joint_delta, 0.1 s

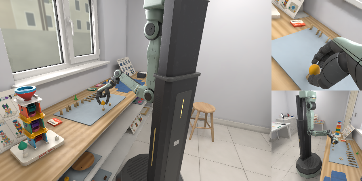R joints -13 -7 116 31 -86 -31, 414 213 79, -18 14 -97, 61 79 0, 30, tips 20 30 149, 31 79 150, 8 80 150, -13 48 80. Torso joints 636. Base. Camera -619 632 595, 76 -55 -35, -57 -82 4

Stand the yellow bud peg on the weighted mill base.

R500500500500500500484t500507498i499497499m500498499r500500496 B500500500
